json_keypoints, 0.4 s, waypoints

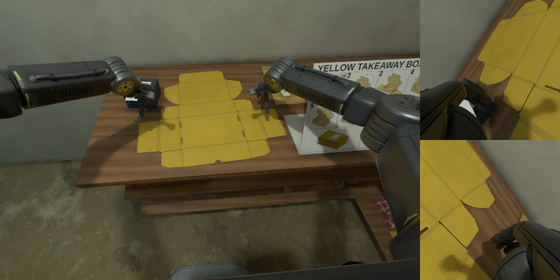R 670 -253 896, -9 -16 -98, 99 4 -9, 81, tips 13 -10 103, 18 89 104, 3 90 105, -11 90 102, -24 88 86. L 643 170 933, -6 12 -99, -96 26 9, 81, tips 13 11 103, 20 -89 104, 5 -90 105, -8 -33 56, -17 -32 51. Base. Head -5 53. Camera 129 -6 1417, 59 -5 -80, -8 -100 0
{"right": {"points": [679.9, -233.8, 1014.5, 619.6, -255.1, 901.1, 719.7, -250.8, 891.8], "thumb": [12.6, -10.4, 103.3], "index": [17.7, 89.0, 104.3], "middle": [3.3, 89.6, 105.3], "ring": [-10.5, 89.9, 102.2], "little": [-23.6, 87.9, 85.7]}, "left": {"points": [650.1, 155.8, 1052.0, 594.5, 182.8, 937.5, 691.2, 156.6, 928.5], "thumb": [12.7, 10.6, 103.2], "index": [19.8, -89.0, 104.3], "middle": [5.3, -89.5, 105.2], "ring": [-7.8, -33.4, 55.7], "little": [-17.4, -32.4, 50.5]}, "base": [0.0, 0.0, 0.000], "head": [-0.081, 0.931]}

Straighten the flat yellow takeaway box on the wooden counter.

{"right": {"points": [689.4, -242.0, 1003.0, 630.4, -264.2, 889.2, 730.5, -258.6, 880.7], "thumb": [12.5, -10.3, 103.3]}, "left": {"points": [659.8, 170.0, 1003.4, 605.2, 197.8, 888.6, 701.8, 171.1, 880.3], "thumb": [12.7, 10.3, 103.3], "index": [19.9, -89.0, 104.3], "ring": [-7.8, -33.5, 55.6], "little": [-17.2, -32.5, 50.4]}, "base": [0.0, 0.1, 0.000]}
